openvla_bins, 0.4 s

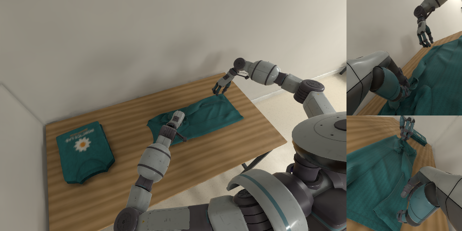R 365 -178 1396, -5 60 80, -92 28 -27, 36, tips 21 30 153, 30 86 154, 6 86 154. L 46 35 1202, 11 17 98, -29 95 -13, 0, tips 22 -49 154, 30 -65 156, 5 -60 154. Base. Camera 1080, 3 -59 -81

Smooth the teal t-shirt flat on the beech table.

128 128 128 128 128 128 77 128 128 128 128 128 128 128 128 128 117 143 113 120 133 139 0 128 128 128 128 128 128 128 128 128 128 128 128
